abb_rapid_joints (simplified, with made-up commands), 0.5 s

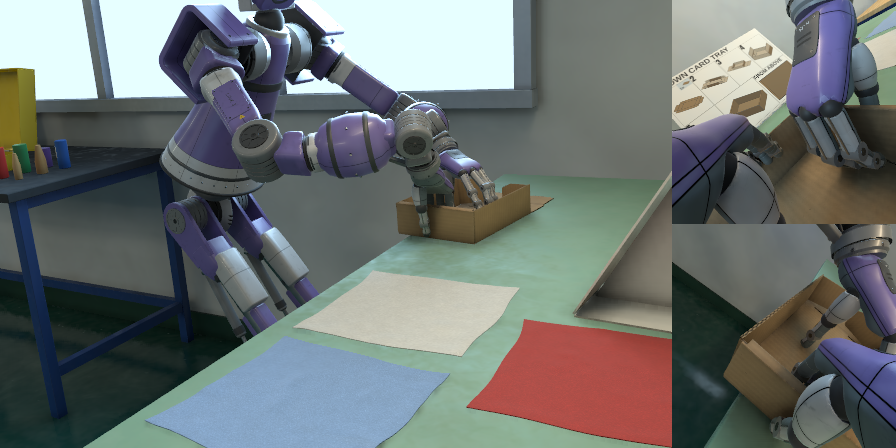R joints 75 31 -42 73 78 -86 -66, 543 -164 818, 0 -11 -99, 0 99 -11, 5, tips 16 42 123, 21 64 124, 4 60 124, -13 62 121. L joints 76 20 -67 89 21 -46 39, 587 -70 833, 25 -19 -95, -80 51 -31, 96, tips 15 13 123, 21 -105 124, 4 -106 125, -12 -104 122. Torso joints 411. Base. Camera 1123 -1445 1228, -51 82 -27, 86 51 -8
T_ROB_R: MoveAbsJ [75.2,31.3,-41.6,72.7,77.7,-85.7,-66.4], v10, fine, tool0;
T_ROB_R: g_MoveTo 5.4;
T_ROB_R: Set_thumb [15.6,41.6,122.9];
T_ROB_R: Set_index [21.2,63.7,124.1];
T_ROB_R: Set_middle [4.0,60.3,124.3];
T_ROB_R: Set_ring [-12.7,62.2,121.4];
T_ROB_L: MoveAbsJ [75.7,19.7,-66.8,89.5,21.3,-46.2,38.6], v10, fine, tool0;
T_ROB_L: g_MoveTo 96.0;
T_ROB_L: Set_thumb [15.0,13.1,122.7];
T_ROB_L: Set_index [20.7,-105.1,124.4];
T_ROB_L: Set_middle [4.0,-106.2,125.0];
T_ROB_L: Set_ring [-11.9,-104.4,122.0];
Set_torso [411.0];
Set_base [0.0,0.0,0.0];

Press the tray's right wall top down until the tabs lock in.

T_ROB_R: MoveAbsJ [75.0,30.7,-42.4,71.3,76.7,-85.0,-67.2], v20, fine, tool0;
T_ROB_R: g_MoveTo 0.0;
T_ROB_R: Set_thumb [15.6,54.6,117.4];
T_ROB_R: Set_index [22.1,72.5,126.1];
T_ROB_R: Set_middle [3.8,57.3,122.3];
T_ROB_R: Set_ring [-12.7,62.1,121.3];
T_ROB_L: MoveAbsJ [75.0,19.0,-66.7,87.1,19.9,-43.7,38.6], v20, fine, tool0;
T_ROB_L: g_MoveTo 90.8;
T_ROB_L: Set_thumb [16.0,8.1,124.1];
T_ROB_L: Set_index [20.7,-106.2,124.3];
T_ROB_L: Set_middle [4.0,-106.1,125.0];
T_ROB_L: Set_ring [-13.2,-108.4,121.0];
Set_torso [410.2];
Set_base [0.0,0.1,0.0];
